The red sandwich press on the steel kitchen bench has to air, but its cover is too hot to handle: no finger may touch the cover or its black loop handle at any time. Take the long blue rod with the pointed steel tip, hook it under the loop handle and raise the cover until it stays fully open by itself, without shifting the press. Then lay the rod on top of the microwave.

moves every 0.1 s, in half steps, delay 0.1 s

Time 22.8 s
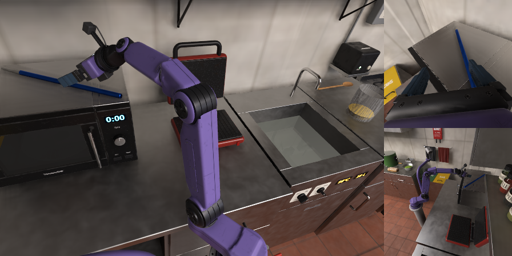C542 R416590402417550524528500596094e506562336

hold
hold
hold
hold
hold
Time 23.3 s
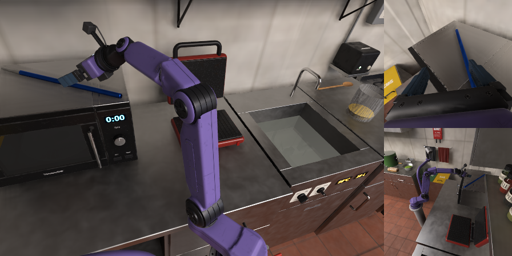C542 R416590402417550524527500596094e506562336

hold
hold
hold
hold
hold
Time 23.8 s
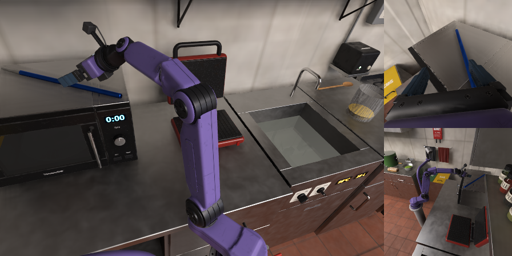C542 R416590402417550524527500596094e506562336

done
